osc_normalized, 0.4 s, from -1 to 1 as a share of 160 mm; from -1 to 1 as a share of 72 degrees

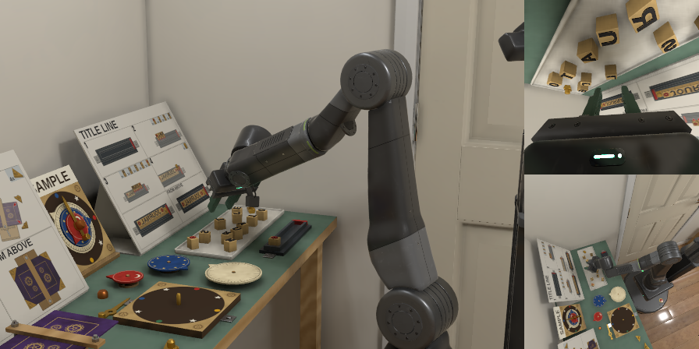R 538 -303 64, 48 -46 -74, 69 72 0, 36. Base. Camera -9 1354 584, 25 -94 -25, -97 -26 0

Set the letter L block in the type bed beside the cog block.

[0.000, 0.015, -0.080, 0.000, 0.000, 0.000, 0.35, 0.000, 0.000, 0.000]
